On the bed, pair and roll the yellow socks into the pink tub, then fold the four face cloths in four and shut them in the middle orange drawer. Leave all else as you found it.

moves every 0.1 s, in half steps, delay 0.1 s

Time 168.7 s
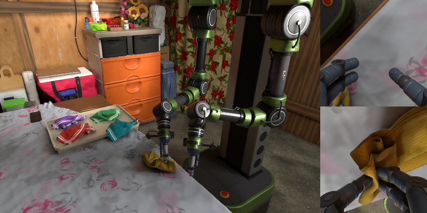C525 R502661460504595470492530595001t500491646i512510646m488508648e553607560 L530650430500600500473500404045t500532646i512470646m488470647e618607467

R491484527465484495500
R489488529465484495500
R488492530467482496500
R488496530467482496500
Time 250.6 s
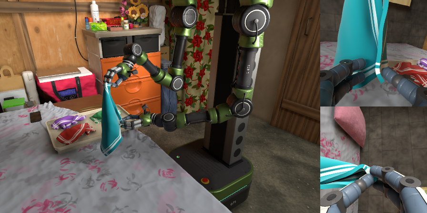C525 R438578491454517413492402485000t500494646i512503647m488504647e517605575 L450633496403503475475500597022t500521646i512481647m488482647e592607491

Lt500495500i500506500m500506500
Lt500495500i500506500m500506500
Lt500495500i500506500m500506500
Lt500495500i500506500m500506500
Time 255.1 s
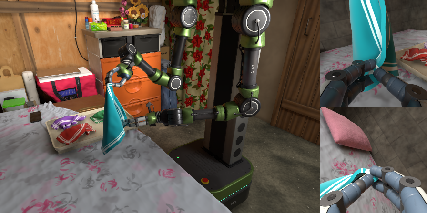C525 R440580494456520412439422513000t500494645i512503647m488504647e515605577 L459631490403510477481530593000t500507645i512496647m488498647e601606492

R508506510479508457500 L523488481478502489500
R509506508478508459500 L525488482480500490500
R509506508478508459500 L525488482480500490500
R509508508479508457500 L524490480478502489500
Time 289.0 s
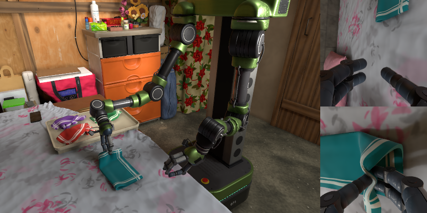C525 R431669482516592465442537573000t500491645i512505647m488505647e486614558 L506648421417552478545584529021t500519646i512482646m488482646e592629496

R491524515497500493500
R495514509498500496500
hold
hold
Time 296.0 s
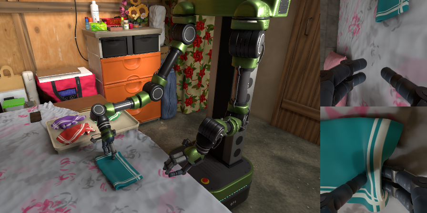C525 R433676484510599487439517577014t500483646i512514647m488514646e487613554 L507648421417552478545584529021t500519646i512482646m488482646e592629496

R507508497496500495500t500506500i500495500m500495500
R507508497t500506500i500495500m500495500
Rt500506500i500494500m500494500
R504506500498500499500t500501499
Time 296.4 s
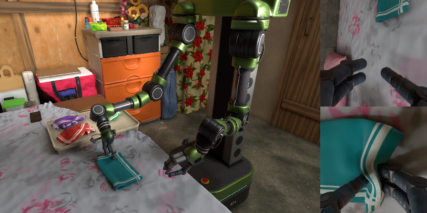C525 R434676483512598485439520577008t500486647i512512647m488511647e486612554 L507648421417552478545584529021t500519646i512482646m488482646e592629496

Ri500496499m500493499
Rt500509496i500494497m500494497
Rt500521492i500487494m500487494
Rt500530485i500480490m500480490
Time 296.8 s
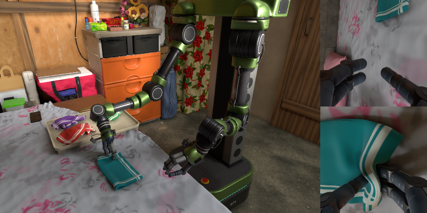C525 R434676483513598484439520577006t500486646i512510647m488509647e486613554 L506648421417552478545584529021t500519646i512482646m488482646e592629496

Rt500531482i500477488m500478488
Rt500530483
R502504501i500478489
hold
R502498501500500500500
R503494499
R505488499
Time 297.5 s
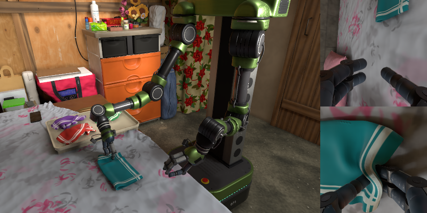C525 R434676483513598484439520577004t500488645i512509646m488509647e487613554 L507648421417552478545584529021t500519646i512482646m488482646e592629496

R508476495497502501500
R510466492495502501500
R513458487493502500500
R515454483493502500500
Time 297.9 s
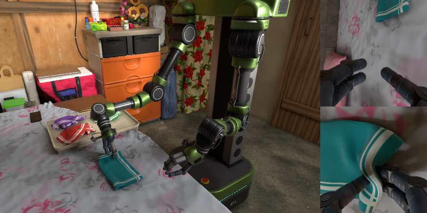C525 R435672482512598482440521577004t500488645i512509646m488509646e488614555 L506648421417552478545584529021t500519646i512482646m488482646e592629496

R516454482496502502500
R518454478497502505500
R519454476500502507500
R521456473501502510500
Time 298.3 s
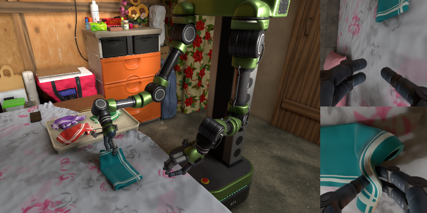C525 R438665479510597480440522577004t500488645i512509646m488509646e491615555 L506648421417552478545584529021t500519646i512482646m488482646e592629496

R524460472503500511500
R527466467503500511500
R528472466506500513500
R530478462508502514500
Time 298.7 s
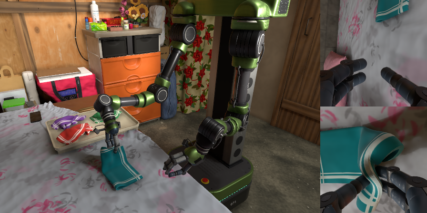C525 R441659474504598481439518577004t500488645i512509646m488509646e494616553 L506648421417552478545584529021t500519646i512482646m488482646e592629496

R531482460509502515500
R532486459510502518500
R535488458512502519500
R535494458513502517500
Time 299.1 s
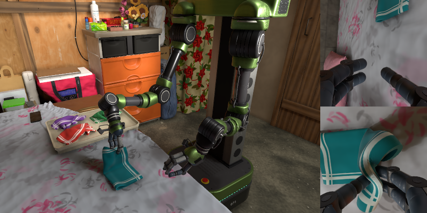C525 R446656467496599487439508579004t500489645i512509646m488509647e498616550 L506648421417552478545584529021t500519646i512482646m488482646e592629496

R533502457515504518500t500528484
R532510459515504518500
R531516460516504519500
R530520462516504519500
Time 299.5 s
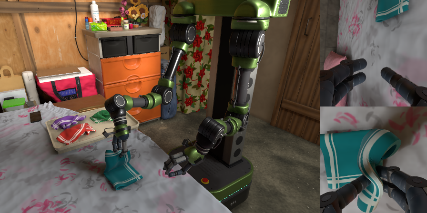C525 R451657461485599495440495580004t500489645i512510647m488510647e501615545 L506648421417552478545584529021t500519646i512482646m488482646e592629496

R530524462517504518500
R529528464517504518500
R527532467518504516500
R525536471517504515500m500476488
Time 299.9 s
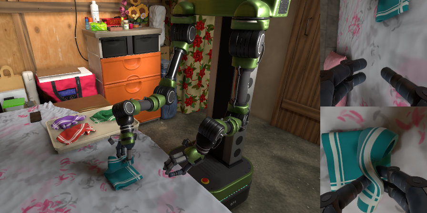C525 R456661455476597505443481580003t500489645i512510647m488510647e504613539 L507648421417552478545584529021t500519646i512482646m488482646e592629496

R521536473516504512500
R518536478514502511500
R514530485513502510500
R511524490509502508500
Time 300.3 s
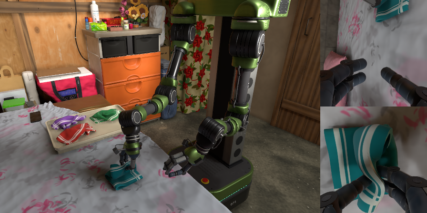C525 R459667451469594515446470579003t500490644i512510647m488511647e505610533 L507648421417552478545584529021t500519646i512482646m488482646e592629496

hold
hold
hold
hold
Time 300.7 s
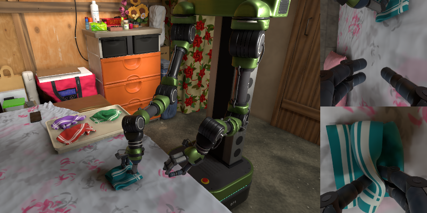C525 R460669450467593518448466578003t500490644i512510647m488511647e506609532 L507648421417552478545584529021t500519646i512482646m488482646e592629496

hold
hold
R499500502
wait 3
R505498496495498497500t500526486m500476488
R510498492491496495500t500515492i500488493m500487493
R511498490486496492500t500492500i500509499m500508499
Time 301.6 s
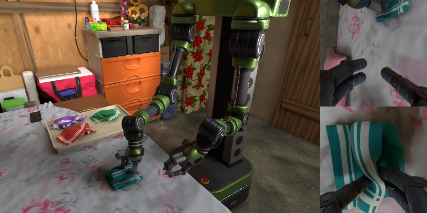C525 R460670449467593516447468579003t500490644i512510647m488511647e506609532 L507648421417552478545584529021t500519646i512482646m488482646e592629496

R511498490485496491500t500475501i500523500m500522499
R509498489485496491500t500471501i500526500m500525499
R508496491486496489500t500476501i500522500m500522500
R507496493486498489500t500490500i500510500m500510500
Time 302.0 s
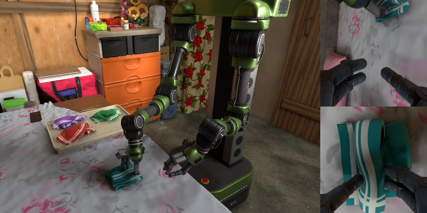C525 R462670447472596508444476579046t500467645i512531647m488530647e506611534 L507648421417552478545584529021t500519646i512482646m488482646e592629496

R506496494484498488500t500498500i500503500m500503500
R505496496484498488500t500501500
R505496496484496488500i500499500m500499500
R503494495486496489500t500501500
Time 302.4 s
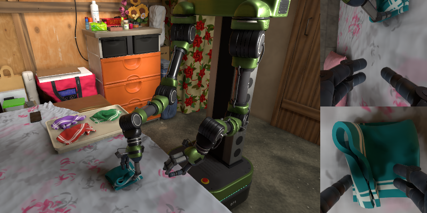C525 R463669446478598500442487580058t500462645i512537647m488537647e505612537 L507648421417552478545584529021t500519646i512482646m488482646e592629496

R503494495485496491500
R502494497485496491500
R504494498486496489500
R503492499486496489500
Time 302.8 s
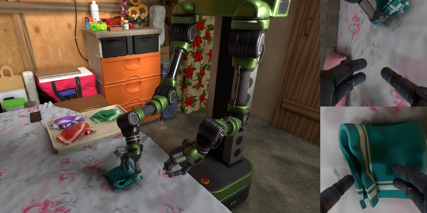C525 R463669445484598492439497579057t500462645i512536647m488536647e504613539 L507648421417552478545584529021t500519646i512482646m488482646e592629496

R503488499484498488500
R503488499484498488500
R503486499484498488500
R503486499486496489500
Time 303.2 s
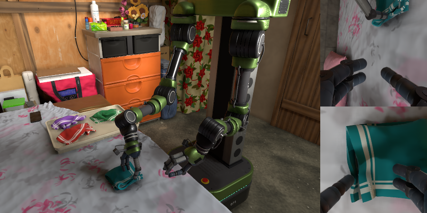C525 R464667444491598483438508578056t500462645i512536647m488536647e503614541 L507648421417552478545584529021t500519646i512482646m488482646e592629496

R499484502486496489500
R498480503
R496474507494498494500
R491462511498500496500
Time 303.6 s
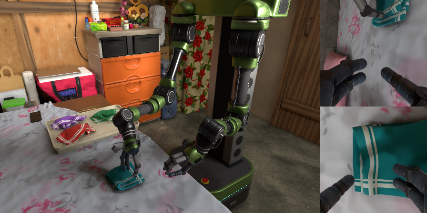C525 R464665444497597477438516576056t500462645i512536647m488536647e503615543 L507648421417552478545584529021t500519646i512482646m488482646e592629496

R487452518498500496500
R480446525499500495500
R477446533500500493500
R471456543500498493500
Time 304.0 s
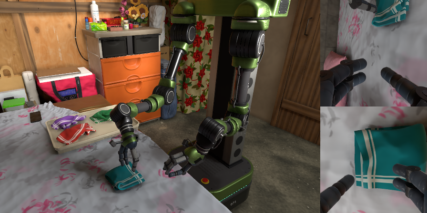C525 R462657447499597475438519576056t500462645i512536647m488536647e501615544 L507648421417552478545584529021t500519646i512482646m488482646e592629496

R468468553501498491500
R466480559501498491500
R464488562502500489500
R465492561501500491500
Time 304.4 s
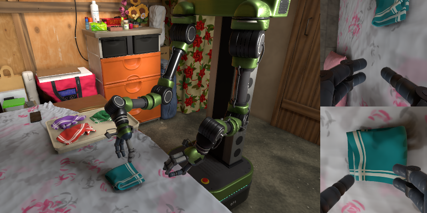C525 R456652455504597476438522576056t500462645i512536647m488536647e498615547 L507648421417552478545584529021t500519646i512482646m488482646e592629496

R469496558502500492500
R477498549501500494500
R480498540
R489498526
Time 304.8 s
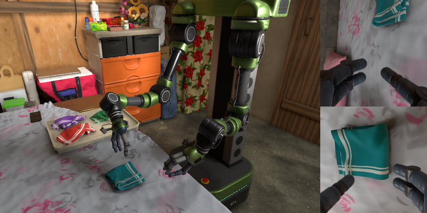C525 R452652464508597476439524576056t500462645i512536647m488536647e496616551 L506648421417552478545584529021t500519646i512482646m488482646e592629496

R494498513501500498500
hold
hold
hold
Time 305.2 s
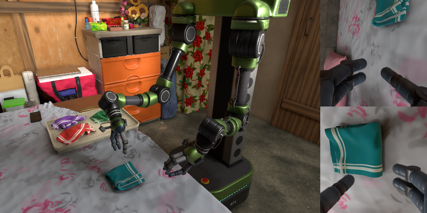C525 R450652466509597477440524576056t500462645i512536647m488536647e496616551 L507648421417552478545584529021t500519646i512482646m488482646e592629496

R498504499498500499500t500505500i500495500m500495500
R498512496496500495500
R496522491494500491500t500505500i500495500m500495500
R496532488491500488500
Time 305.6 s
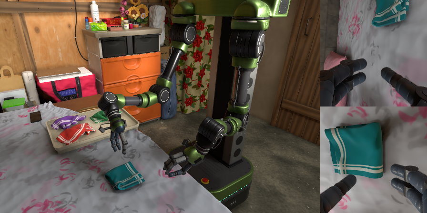C525 R450654465511596475440526576048t500467645i512532647m488532647e495616551 L507648421417552478545584529021t500519646i512482646m488482646e592629496

R497538486491502485500t500510498i500492498m500492498
R495542485491502485500t500503499i500497499m500497499
R495542485491502485500t500500501i500499500m500500501
R495540485489502487500t500496501i500503501m500503501
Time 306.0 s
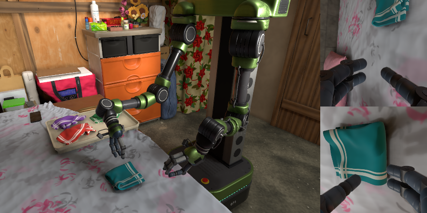C525 R449660462519594471443535575039t500472645i512528646m488528646e493614550 L506648421417552478545584529021t500519646i512482646m488482646e592629496

R496534488491500488500i500502501
R496526491492500490500
R497524493
R501526498
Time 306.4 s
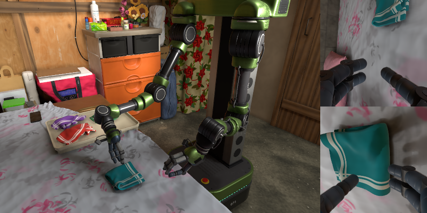C525 R449665460525591467446542573044t500469645i512530647m488530647e490612549 L506648421417552478545584529021t500519646i512482646m488482646e592629496

R500528500
R502528501
R500530500
R502528501
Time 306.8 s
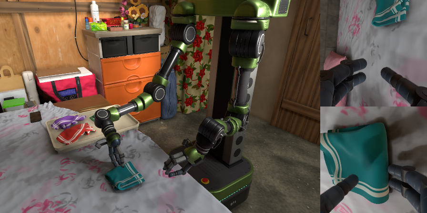C525 R449670460525591466446542573044t500469645i512530647m488530647e489611548 L507648421417552478545584529021t500519646i512482646m488482646e592629496

R502520501
hold
hold
hold
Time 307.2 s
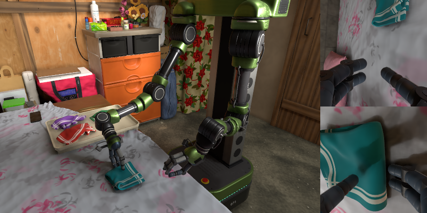C525 R449673460525591466446542573044t500469645i512530647m488530647e489611548 L506648421417552478545584529021t500519646i512482646m488482646e592629496

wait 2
R502502501
R503504499
R503506499
R501504498
R503506499
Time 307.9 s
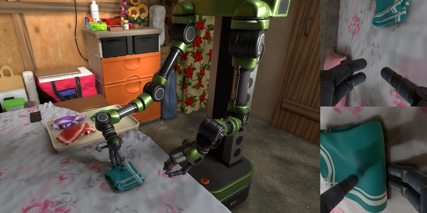C525 R449674460525591466446542573044t500469645i512529647m488530646e489611547 L507648421417552478545584529021t500519646i512482646m488482646e592629496

Ri500501500
R503504499
hold
Ri500502501
Ri500503501m500502501
hold
R503504499498500499500t500504500i500497501m500497501
R503504499495500497500t500505500i500496500m500496500
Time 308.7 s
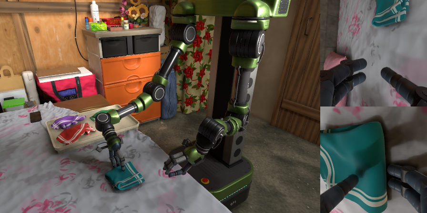C525 R449674460525591467446542573043t500469645i512529646m488529646e488611547 L507648421417552478545584529021t500519646i512482646m488482646e592629496

R503504499491502495500i500496500m500496500
R504502500491502492500t500505500i500495500m500496500
R505500499489500491500t500505500m500496500
R507502497489500491500t500505500i500496500
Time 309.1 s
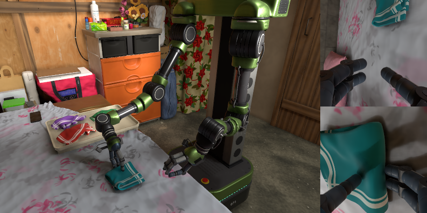C525 R449674459527589463448546572032t500475645i512523646m488524646e488611548 L506648421417552478545584529021t500519646i512482646m488482646e592629496

R505500496488500493500t500505500i500496500m500496500
R504502498490500494500t500505500i500496500
R504502498490500494500t500505500i500496501m500497501
R502502497490500494500t500505500i500496501m500497501
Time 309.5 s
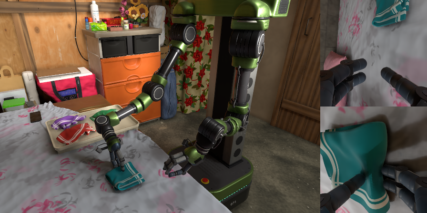C525 R450674459531585458450552569022t500480645i512519646m488519646e487610547 L507648421417552478545584529021t500519646i512482646m488482646e592629496

R502502497490500494500t500505500i500496500m500497501
R504502498490500494500t500505500i500495500m500496500
R504502498491500492500t500506500i500494500m500495500
R505504496491500492500t500506500m500495500
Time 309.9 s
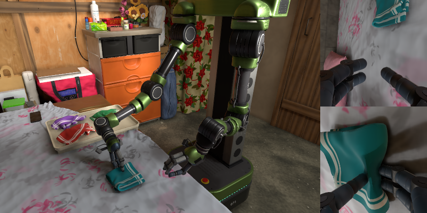C525 R450675458534582454452557566014t500484646i512515647m488516646e485609547 L506648421417552478545584529021t500519646i512482646m488482646e592629496

R504504498490500494500t500507499i500494499m500495500
R504504498490500494500t500502499i500493499m500495500
R505502499491500495500m500494500
R505502499493500496500i500493499m500499499
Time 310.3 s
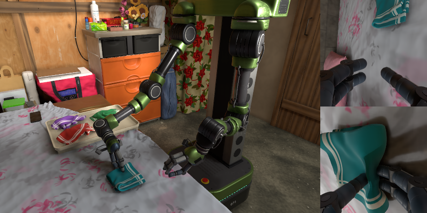C525 R451675457537578449454563563010t500484647i512511647m488512647e483607546 L506648421417552478545584529021t500519646i512482646m488482646e592629496

Ri500493499
hold
Ri500493499m500501500
Ri500498499
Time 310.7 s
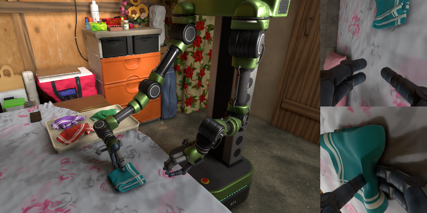C525 R451675457538576447455565561009t500483647i512507648m488512646e483606546 L507648421417552478545584529021t500519646i512482646m488482646e592629496

Rt500514494i500490495m500493497
Rt500525488i500483491m500485494
Rt500531482i500477487m500479490
Rm500481491
Rt500528484
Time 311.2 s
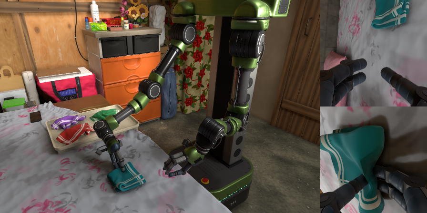C525 R451675457538576447455565561004t500486645i512506646m488509645e483606546 L507648421417552478545584529021t500519646i512482646m488482646e592629496

Ri500478489
Lt500503500i500497500m500497500
R502490497502500504500 L500496500499502502500t500511500i500489500m500489500
R506476494506500509500 L502492501497506505500t500514500i500486500m500486500
R511454490509500515500 L501484503494508510500m500488500
R515434488513500522500 L501478503490510513500
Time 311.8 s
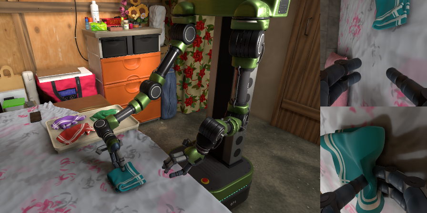C525 R452673456535579450452561563004t500487645i512506646m488509645e486609547 L506647421416550479544586527045t500532646i512470647m488470646e593629496

R516416489514502527500 L499472506491510511500
R517406492515502533500 L498470508495508509500t500501500
R518402497517504534500 L496468510
R520400503516504535500 L494466513
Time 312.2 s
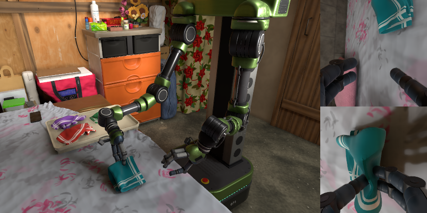C525 R454659455521588457444547568004t500487645i512507647m488509645e495615551 L506642422412544482540589522049t500534646i512467647m488467646e593629497

R521402508514506534500 L491468515499502502500
R522408514510508534500 L487470520
R517416529505510531500 L482472529498504503500
R511424547499510528500i500477488 L479476539497504505500
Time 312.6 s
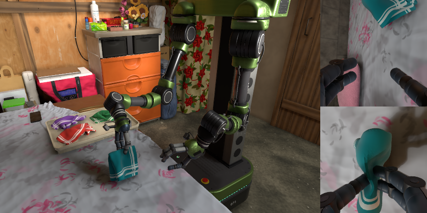C525 R457644457501592462439531573003t500487644i512507647m488509645e502619553 L504637425412544482540589521049t500534646i512467647m488467646e593629496

R502434567495512523500 L475480545496506507500
R494442579493510519500 L473482549496506507500
R488450584493510519500 L471484551497506505500
R486458588494510517500 L470486552497504505500
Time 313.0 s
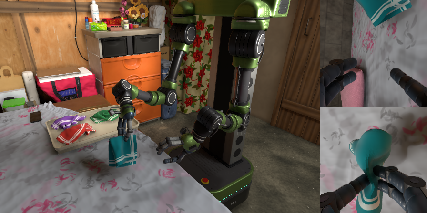C525 R456634468488590459440526576003t500488644i512507647m488509645e507623561 L499634432410540484538591518050t500534646i512467647m488467646e595629498

R485464589494510517500 L469490554497504505500
R486468592494510517500 L468492556497504505500
R489472594492510516500t500526486 L466494559496506507500
R491476595492510516500 L463494564496506507500
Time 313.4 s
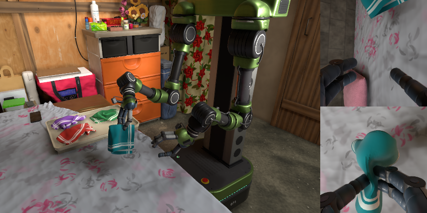C525 R453629482477587456442524578003t500488644i512507647m488509645e513626569 L494633441409538485536592515050t500534646i512467647m488467646e599628499

R493478596492510514500 L459498567496508507500
R493480596490510513500 L457498570495508509500
R494482595489510510500 L453500570495508509500
R495484596489510510500 L451500573495508509500
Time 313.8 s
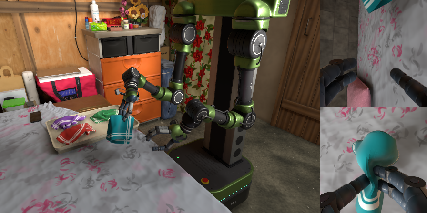C525 R451625498468582453445524580003t500488644i512507647m488509645e521629578 L487633452407534488532594511050t500534646i512467647m488467646e602628499

R495486596490508508500 L446500573495508509500
R496486598490508508500 L445498574495508509500
R494488597490508508500 L442500575496506507500
R495488596490510508500 L441500577496506507500
